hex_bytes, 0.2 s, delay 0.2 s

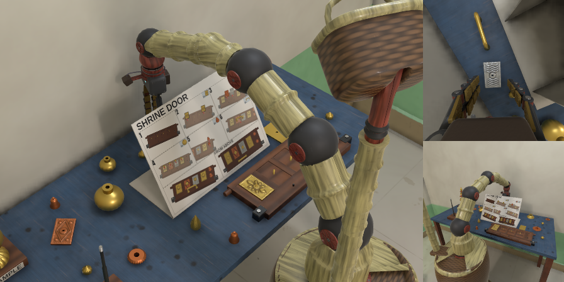R -164 1340 1527, 1 100 -2, 38 -2 -92, 72. Base. Camera 1422, 0 69 73, 100 -1 0

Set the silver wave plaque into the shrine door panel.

8047FF822800800800754800800800
